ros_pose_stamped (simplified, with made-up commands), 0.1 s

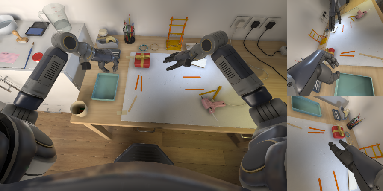R 535 -163 146, -10 -17 -98, 68 71 -19, 48, tips 69 88 86, 34 145 95, 6 156 99, -23 148 94, -49 122 84. L 502 196 168, 0 0 -100, -54 84 0, 15, tips 16 -33 123, 23 -63 124, 6 -63 124, -10 -40 64, -21 -39 58. Camera 97 4 697, 46 3 -89, 6 -100 0
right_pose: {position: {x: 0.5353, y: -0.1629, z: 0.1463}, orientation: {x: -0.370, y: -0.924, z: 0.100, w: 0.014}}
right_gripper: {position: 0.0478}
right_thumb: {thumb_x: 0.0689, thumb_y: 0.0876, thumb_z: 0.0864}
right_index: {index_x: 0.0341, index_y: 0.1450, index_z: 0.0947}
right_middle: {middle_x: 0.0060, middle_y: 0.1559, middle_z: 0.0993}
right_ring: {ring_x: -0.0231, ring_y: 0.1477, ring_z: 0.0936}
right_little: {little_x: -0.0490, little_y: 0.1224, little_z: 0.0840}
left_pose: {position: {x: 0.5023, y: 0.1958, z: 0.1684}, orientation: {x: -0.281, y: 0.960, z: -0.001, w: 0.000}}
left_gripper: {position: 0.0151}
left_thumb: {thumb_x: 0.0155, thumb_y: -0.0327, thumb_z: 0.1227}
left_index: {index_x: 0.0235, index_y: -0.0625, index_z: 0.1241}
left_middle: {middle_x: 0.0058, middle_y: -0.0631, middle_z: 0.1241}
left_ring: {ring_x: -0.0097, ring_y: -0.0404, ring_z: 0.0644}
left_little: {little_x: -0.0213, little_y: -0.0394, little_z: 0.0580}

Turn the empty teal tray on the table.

right_pose: {position: {x: 0.5532, y: -0.1580, z: 0.1336}, orientation: {x: -0.309, y: -0.945, z: 0.109, w: 0.017}}
right_thumb: {thumb_x: 0.0695, thumb_y: 0.0871, thumb_z: 0.0867}
right_index: {index_x: 0.0343, index_y: 0.1466, index_z: 0.0934}
right_middle: {middle_x: 0.0058, middle_y: 0.1566, middle_z: 0.0985}
right_ring: {ring_x: -0.0231, ring_y: 0.1478, ring_z: 0.0935}
right_little: {little_x: -0.0490, little_y: 0.1236, little_z: 0.0819}
left_pose: {position: {x: 0.5024, y: 0.1945, z: 0.1456}, orientation: {x: -0.205, y: 0.979, z: -0.001, w: 0.000}}
left_gripper: {position: 0.0224}
left_thumb: {thumb_x: 0.0145, thumb_y: -0.0268, thumb_z: 0.1243}
left_index: {index_x: 0.0235, index_y: -0.0664, index_z: 0.1255}
left_middle: {middle_x: 0.0068, middle_y: -0.0660, middle_z: 0.1255}
left_ring: {ring_x: -0.0097, ring_y: -0.0404, ring_z: 0.0659}
left_little: {little_x: -0.0213, little_y: -0.0391, little_z: 0.0595}
